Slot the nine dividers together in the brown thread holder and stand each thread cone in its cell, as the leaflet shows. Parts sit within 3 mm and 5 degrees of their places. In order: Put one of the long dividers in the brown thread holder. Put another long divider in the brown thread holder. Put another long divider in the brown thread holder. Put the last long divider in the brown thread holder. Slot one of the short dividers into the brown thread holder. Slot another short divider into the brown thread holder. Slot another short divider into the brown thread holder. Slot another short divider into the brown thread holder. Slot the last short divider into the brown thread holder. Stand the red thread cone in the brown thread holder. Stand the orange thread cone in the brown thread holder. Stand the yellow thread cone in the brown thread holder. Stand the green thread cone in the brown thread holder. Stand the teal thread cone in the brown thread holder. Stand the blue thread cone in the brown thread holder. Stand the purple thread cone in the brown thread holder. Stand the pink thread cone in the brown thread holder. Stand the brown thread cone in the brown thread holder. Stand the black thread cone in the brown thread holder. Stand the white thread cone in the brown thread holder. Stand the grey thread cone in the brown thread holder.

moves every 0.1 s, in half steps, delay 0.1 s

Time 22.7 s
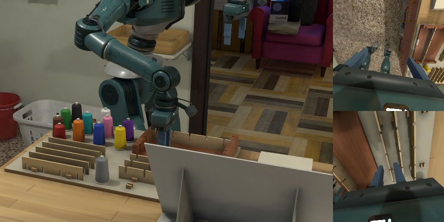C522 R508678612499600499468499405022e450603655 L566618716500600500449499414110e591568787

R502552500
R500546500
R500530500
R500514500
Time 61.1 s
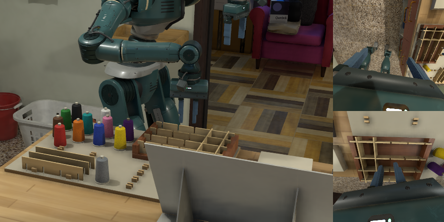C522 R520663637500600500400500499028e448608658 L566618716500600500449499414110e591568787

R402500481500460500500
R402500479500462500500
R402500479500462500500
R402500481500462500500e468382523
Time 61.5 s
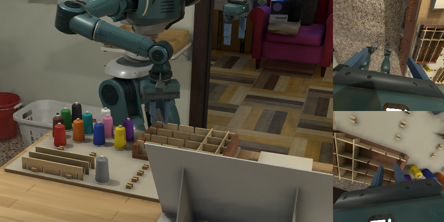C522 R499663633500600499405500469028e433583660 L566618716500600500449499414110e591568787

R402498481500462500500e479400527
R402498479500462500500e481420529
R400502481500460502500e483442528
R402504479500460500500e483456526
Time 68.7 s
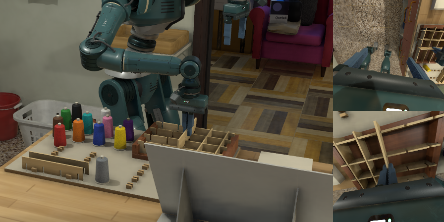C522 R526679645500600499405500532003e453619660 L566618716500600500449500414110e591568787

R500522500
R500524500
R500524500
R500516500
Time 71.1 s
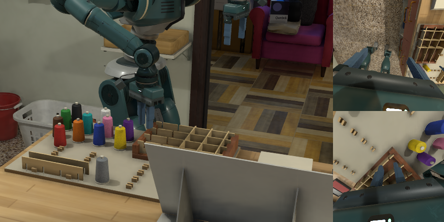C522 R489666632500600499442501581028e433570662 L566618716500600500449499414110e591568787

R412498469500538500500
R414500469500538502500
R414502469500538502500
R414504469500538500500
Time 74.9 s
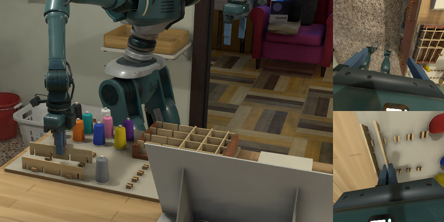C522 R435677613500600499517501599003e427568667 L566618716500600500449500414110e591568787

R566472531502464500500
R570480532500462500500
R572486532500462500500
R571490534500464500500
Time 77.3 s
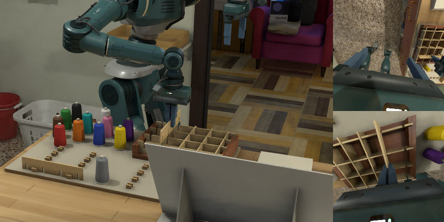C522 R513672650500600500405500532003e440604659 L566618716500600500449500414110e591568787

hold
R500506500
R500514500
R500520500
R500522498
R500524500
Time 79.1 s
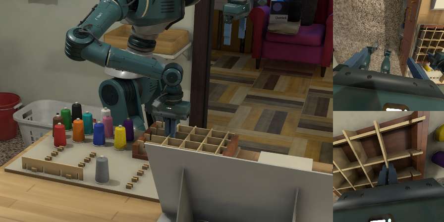C522 R513685650500600500405500532013e441611661 L566618716500600500449499414110e591568787

hold
R500488500
R500468500
R498444498500496500500
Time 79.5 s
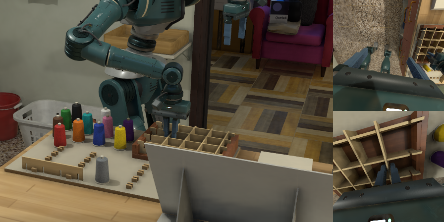C522 R513682650500600500405500532013e441609660 L566618716500600500449500414110e591568787

R493422495500490500500
R474424485500480500515
R448450471500468500500
R431474462500462500500
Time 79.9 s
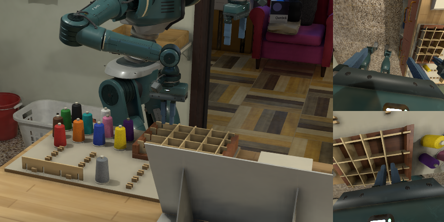C522 R507667646500600499401500517023e436593659 L566618716500600500449499414110e591568787

R424490459500462500500
R422496456500462500500
R423498454500462500500
R423500454500462500500
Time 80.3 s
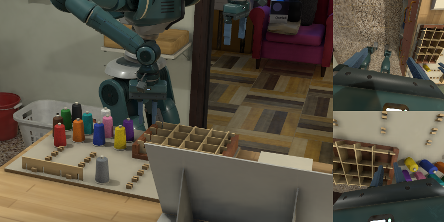C522 R490666637500600499401500488028e433570663 L566618716500600500449499414110e591568787

R422500456500460500500
R422500456500460500500
R422500456500460500500
R422502456500460500500
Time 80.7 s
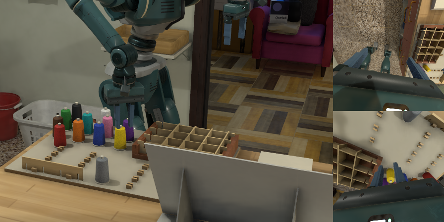C522 R473666628500600499409500459028e430562666 L566618716500600500449499414110e591568787

R422502456500460500500
R422502456500460502500
R424502457500460502500
R424506459500460500500
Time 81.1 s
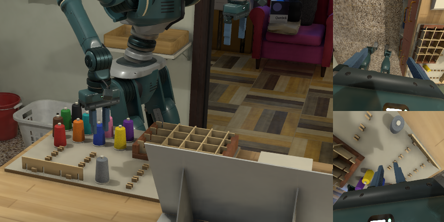C522 R456666618499600499424499435028e427563668 L566618716500600500449499414110e591568787

R422508458500460500500
R422510456500462500500
R424512457500462500500
R428520459500462502500
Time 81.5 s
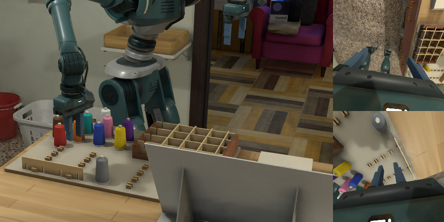C522 R439668609500600500446500416028e425568668 L566618716500600500449499414110e591568787

R433528462500462502500
R450532471500468500500
R472530483498478500500
R489520494498488502500
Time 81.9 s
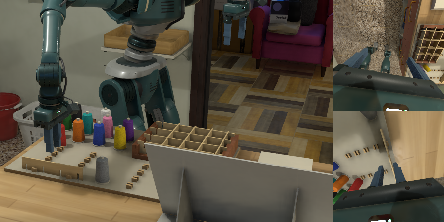C522 R428674603500600500467500406028e427577665 L566618716500600500449499414110e591568787

R496508499
R498502500
R500502500500500500500
hold
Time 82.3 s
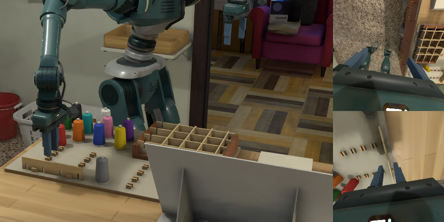C522 R428675603499600499469499405028e427578665 L566618716500600500449499414110e591568787

hold
R500512500500500500486
R500526500
R500544500
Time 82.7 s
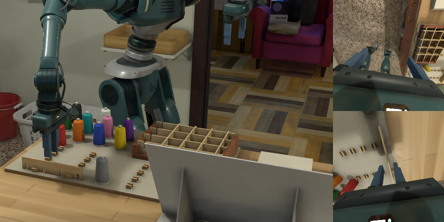C522 R428678603499600499469499405018e428579664 L566618716500600500449499414110e591568787

R500552500
R500546500
R500528498
R500512500
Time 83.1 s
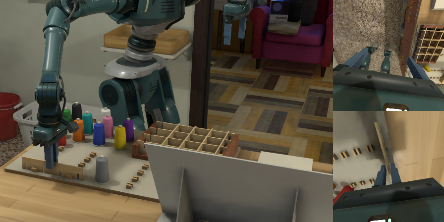C522 R428688603499600499469499405014e430586662 L566618716500600500449499414110e591568787

hold
hold
R500500500500500500486
hold
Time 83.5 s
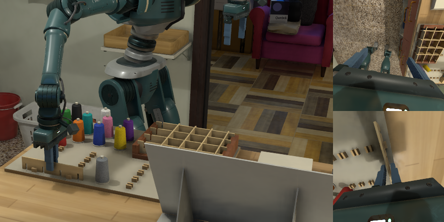C522 R428688603499600499469499405010e430586662 L566618716500600500449499414110e591568787

hold
hold
hold
hold
R500484500
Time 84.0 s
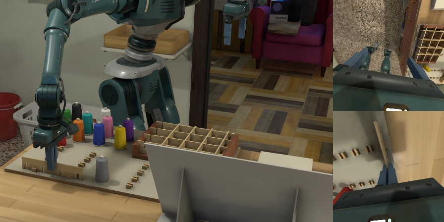C522 R428688603499600499469499405003e430586662 L566618716500600500449500414110e591568787

R502466500500502500500
R504446503500514500500
R511434508500526500500
R521430518500534500500
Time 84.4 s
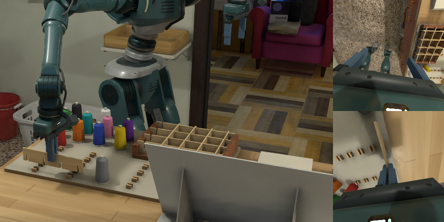C522 R429677603499600499459499409003e427578664 L566618716500600500449500414110e591568787

R536434526500538498500e480442525
R551446537502538498500e486446524
R560460543502538500500e493454519
R565476546500538500500e502460513
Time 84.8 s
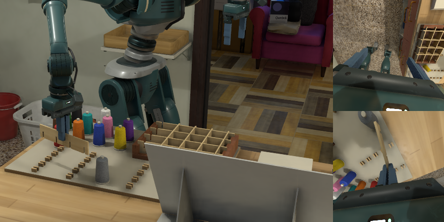C522 R439665611499600499435499424003e424566669 L566618716500600500449500414110e591568787

R567488548500538500500
R567496550502538500500
R569498550502538500500
R569498550500538498500
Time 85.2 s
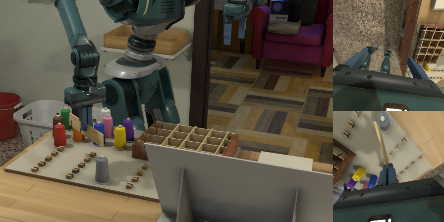C522 R454664621499600499416499445003e427559670 L566618716500600500449500414110e591568787

R569500550500538498500
R569500550500538500500
R569500550500538500500
R569500548500538500500e516500489
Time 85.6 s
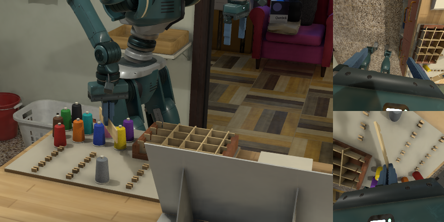C522 R469664632499600499404499470003e432555669 L566618716500600500449500414110e591568787

R569500550502538500500
R569502550500538500500
R569504550500538500500
R569506550500538498500
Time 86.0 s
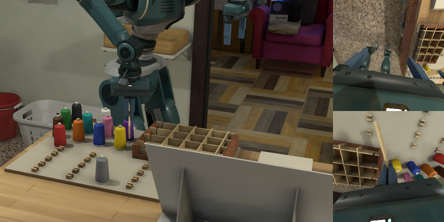C522 R485664643499600499400499498003e435558665 L566618716500600500449500414110e591568787

R567510548500538498500
R561520545502536500500
R552528539502532500500
R534530524500524500500
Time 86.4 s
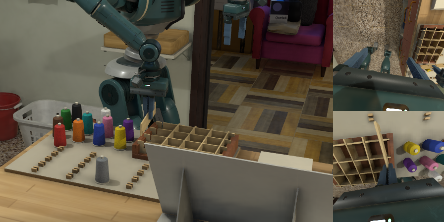C522 R498668653499600500403499524003e437571660 L566618716500600500449500414110e591568787

R514526511498514500500
R504516503500506498500
R502506500500502498500
hold
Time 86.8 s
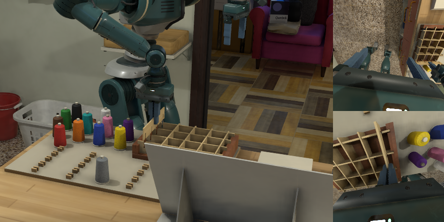C522 R500672654500600500405500531003e436578659 L566618716500600500449499414110e591568787

hold
R500506500
R500512500
R500518500
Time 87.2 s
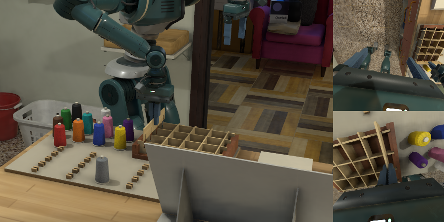C522 R500673654500600500405500531003e436580659 L566618716500600500449499414110e591568787

R498522500
R498526500
R500526500
R500524500
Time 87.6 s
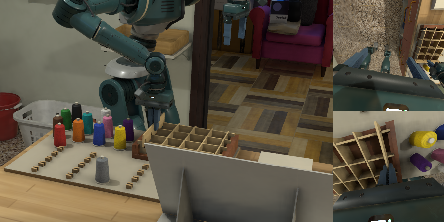C522 R500679654500600500405500531003e434588660 L566618716500600500449499414110e591568787

R500522500
R500524500
R502524500
R502516500
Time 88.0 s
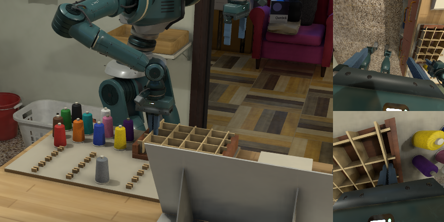C522 R500684654500600500405500531003e433595661 L566618716500600500449499414110e591568787

hold
hold
hold
R500502500500500500510
R500502500500500500506
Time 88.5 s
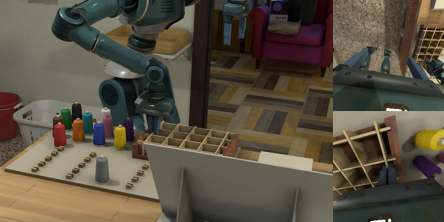C522 R500684654500600500405500531004e433596661 L566618716500600500449499414110e591568787

hold
R498500500
hold
hold
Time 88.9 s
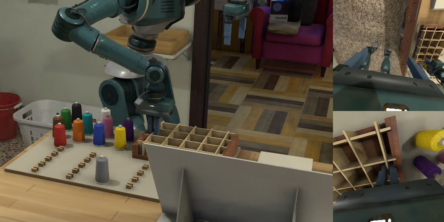C522 R500685654500600500405500531009e433596661 L566618716500600500449499414110e591568787

R500490500
R500472500
R492454497496498499500
R478444488492496501500
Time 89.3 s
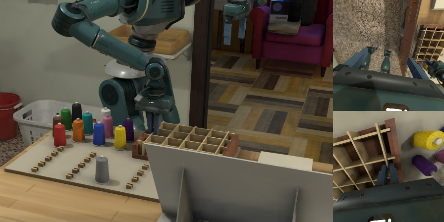C522 R499679654500600498405501530009e435586659 L566618716500600500449500414110e591568787

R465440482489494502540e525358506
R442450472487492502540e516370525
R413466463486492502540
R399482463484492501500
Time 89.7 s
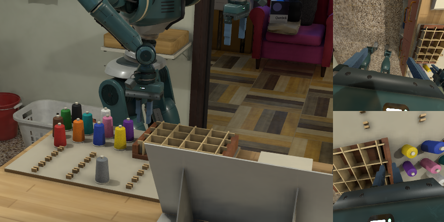C522 R487668648499599489403502525029e439557664 L566618716500600500449500414110e591568787

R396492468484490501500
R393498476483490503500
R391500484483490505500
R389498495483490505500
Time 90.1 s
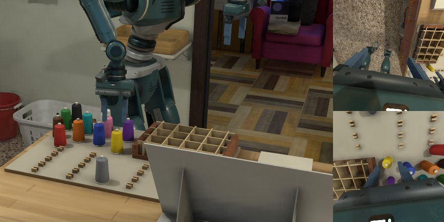C522 R463667642499597476402503517051e436546672 L566618716500600500449499414110e591568787

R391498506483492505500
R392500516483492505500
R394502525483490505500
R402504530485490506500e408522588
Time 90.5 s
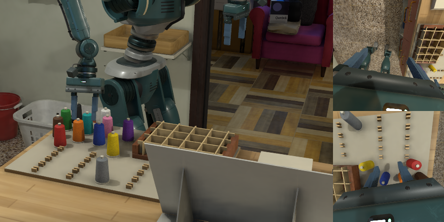C522 R440667646498593464401502510051e420546685 L566618716499600500449499414110e591568787

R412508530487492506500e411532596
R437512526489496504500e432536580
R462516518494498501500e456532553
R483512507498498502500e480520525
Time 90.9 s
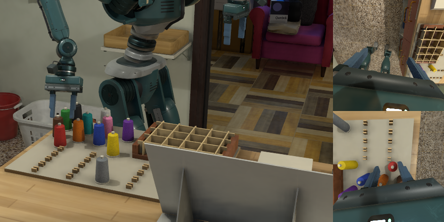C522 R425669651497590456400500506051e405554702 L566618716500600500449499414110e591568787

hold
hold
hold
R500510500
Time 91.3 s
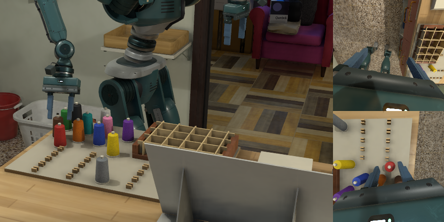C522 R425670651497590456400499505051e404554703 L566618716500600500449499414110e591568787

R500522498e486528502
R500536498e479546505
R500544500e477554506
R500536500e483546505
